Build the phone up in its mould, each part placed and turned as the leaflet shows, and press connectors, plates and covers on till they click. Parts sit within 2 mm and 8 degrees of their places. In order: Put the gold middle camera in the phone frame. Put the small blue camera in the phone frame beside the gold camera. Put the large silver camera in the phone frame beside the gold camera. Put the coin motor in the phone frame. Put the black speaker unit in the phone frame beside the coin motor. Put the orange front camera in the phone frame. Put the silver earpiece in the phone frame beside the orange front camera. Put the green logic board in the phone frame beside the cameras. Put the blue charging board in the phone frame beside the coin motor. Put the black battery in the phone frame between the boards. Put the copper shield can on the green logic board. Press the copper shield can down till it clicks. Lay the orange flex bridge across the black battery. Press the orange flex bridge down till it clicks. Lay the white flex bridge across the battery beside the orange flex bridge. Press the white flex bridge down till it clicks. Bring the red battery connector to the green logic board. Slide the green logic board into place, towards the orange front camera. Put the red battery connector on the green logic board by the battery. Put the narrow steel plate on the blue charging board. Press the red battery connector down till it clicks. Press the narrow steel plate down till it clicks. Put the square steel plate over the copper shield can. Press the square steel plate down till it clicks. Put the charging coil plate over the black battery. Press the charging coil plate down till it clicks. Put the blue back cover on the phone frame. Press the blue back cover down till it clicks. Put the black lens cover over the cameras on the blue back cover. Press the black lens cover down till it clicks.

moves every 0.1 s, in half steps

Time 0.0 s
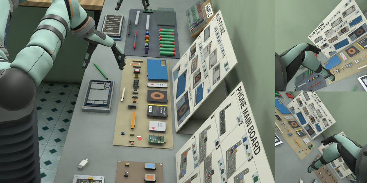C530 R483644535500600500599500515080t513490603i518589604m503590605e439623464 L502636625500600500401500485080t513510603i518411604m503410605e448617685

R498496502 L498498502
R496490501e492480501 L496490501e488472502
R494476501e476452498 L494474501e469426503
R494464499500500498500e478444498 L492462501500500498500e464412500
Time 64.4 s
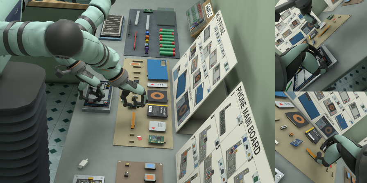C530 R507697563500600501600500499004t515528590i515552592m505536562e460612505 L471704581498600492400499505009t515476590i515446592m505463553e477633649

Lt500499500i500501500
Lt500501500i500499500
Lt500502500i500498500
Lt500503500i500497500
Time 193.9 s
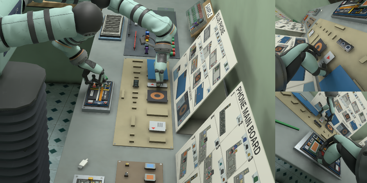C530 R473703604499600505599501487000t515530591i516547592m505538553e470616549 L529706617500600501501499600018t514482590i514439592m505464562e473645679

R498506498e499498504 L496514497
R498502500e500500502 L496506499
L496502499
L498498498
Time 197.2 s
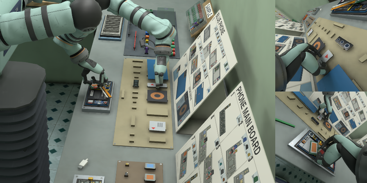C530 R472701600495600501599505486008t515527590i514557594m506537562e469612547 L529707617500600501501499600012t514478591i515444592m505463556e473647678

Ri500497499
Ri500497499
Ri500497499
Ri500497499
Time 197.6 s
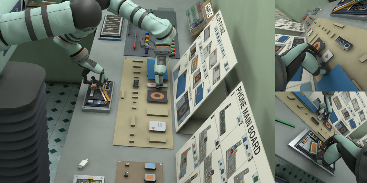C530 R472701601495600501599505486006t515527590i515554592m506537562e469612547 L529707617500600501501499600012t514478591i515444592m505463556e472647678

hold
hold
Ri500499499
hold
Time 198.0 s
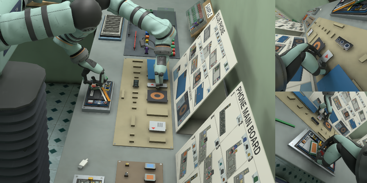C530 R472701601495600501599505486005t515527590i515551592m506537562e469612547 L529707617500600501501499600012t514478591i515444592m505463556e472647678

R491500505501500504500
R481508517502500511500
R478514521502502512500
R488510512i500501500
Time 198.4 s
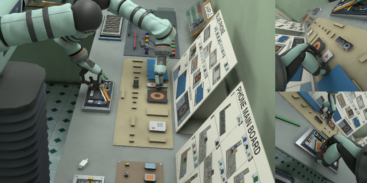C530 R469703604489599502598512485004t515527590i515551591m506537562e470614548 L529707617500600501501499600012t514478591i515444592m505463556e472647678

R495504503
R496504499
R498504498i499502502
R497504495i499503503
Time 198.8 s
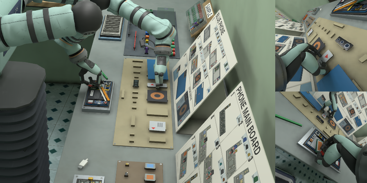C530 R469703604488599502598512485004t514527590i515550589m506537562e470615549 L529707617500600501501499600012t514478591i515444592m505463556e472647678

hold
R497502495i499504504
hold
R497504493i498505505
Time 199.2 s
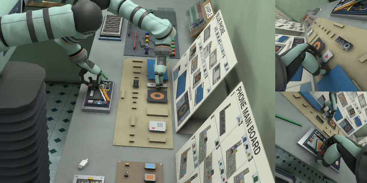C530 R469703604488599502598512485004t514527590i515550590m506537562e470615548 L529707617500600501501499600012t514478591i515444592m505463556e473647678

hold
R495504493
Ri498506505
Ri498506505
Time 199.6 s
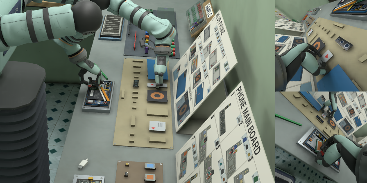C530 R469703604488599502598512485004t514527590i515550590m506537562e470615548 L529707617500600501501499600012t514478590i515444592m505463556e473647678

Ri498507505
R499504496i498507506
R499502496i498508506
R501498492500500500500
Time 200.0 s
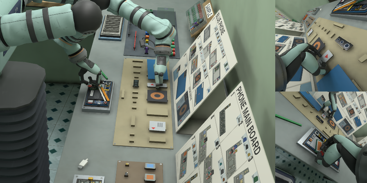C530 R469703604488599502598512485004t514527590i515550591m506537562e470615548 L529707617500600501501499600012t514478591i515444592m505463556e473647678

R508494487499500496500
R513492484497500491500i498508504
R513490484499500492500
R510490487499500494500i499504501
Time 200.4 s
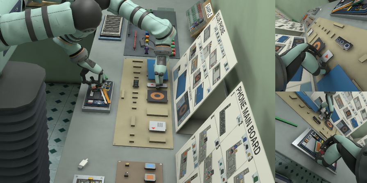C530 R471701601493600501599507486008t514527590i514557596m506537562e469612547 L529707617500600501501499600012t514478591i515444592m505463556e473647678

R503492492499500496500i500500499
Ri500498498
Ri501497497
Ri501496497
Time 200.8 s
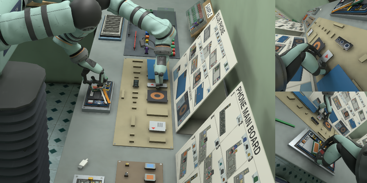C530 R472700600495600501599505485008t515527590i514557595m506537562e469611547 L529707617500600501501499600012t514478591i515444592m505463556e472647678

Ri501496498
hold
Ri500498499
Ri500498499
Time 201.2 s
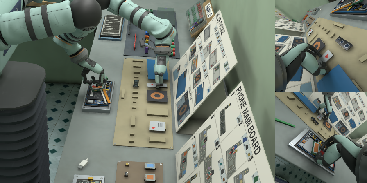C530 R472700600495600501599505485005t515527590i515553592m506537562e469611547 L529707617500600501501499600012t514478591i515444592m505463556e472647678

hold
hold
hold
R490508511501500508500
